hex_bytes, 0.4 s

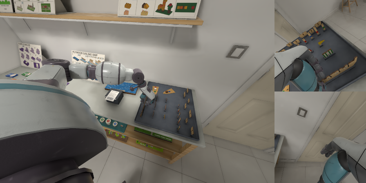R 557 145 94, 0 100 0, 74 0 68, 119, tips 21 -14 152, 30 130 154, 6 130 155. L 71 588 471, -15 99 5, -94 -16 31, 9, tips 20 -32 153, 30 -60 149, 7 -61 148. Base. Head 48 44. Camera 641, 0 69 72, 100 0 0

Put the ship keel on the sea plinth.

800800800800800800000800800800800800800800800800800800800800800800FD980F7B97F1800800800800800800800800800800800
